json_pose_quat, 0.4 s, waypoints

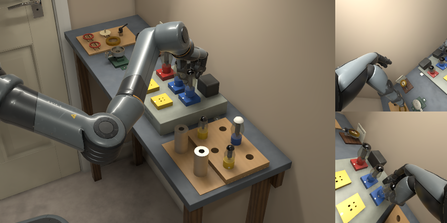R 651 -84 121, 2 0 -100, 86 51 2, 26, tips 17 27 123, 26 70 125, 6 69 125, -14 42 57. L 576 230 398, 0 0 -100, -100 0 0, 96, tips 17 13 122, 29 -106 123, 6 -107 125, -18 -107 121. Camera 171 -1111 898, 29 72 -63, 93 -37 0
{"right": {"position": [0.651, -0.084, 0.121], "rotation": [0.010, 0.494, 0.869, 0.006], "gripper": 0.026, "thumb": [0.017, 0.027, 0.123], "index": [0.026, 0.070, 0.125], "middle": [0.006, 0.069, 0.125], "ring": [-0.014, 0.042, 0.057]}, "left": {"position": [0.576, 0.230, 0.398], "rotation": [0.000, 0.707, -0.707, 0.000], "gripper": 0.096, "thumb": [0.017, 0.013, 0.122], "index": [0.029, -0.106, 0.123], "middle": [0.006, -0.107, 0.125], "ring": [-0.018, -0.107, 0.121]}}

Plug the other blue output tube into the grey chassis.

{"right": {"position": [0.652, -0.085, 0.095], "gripper": 0.011, "thumb": [0.023, 0.064, 0.107], "index": [0.024, 0.049, 0.118], "middle": [0.006, 0.048, 0.115], "ring": [-0.013, 0.042, 0.058]}}
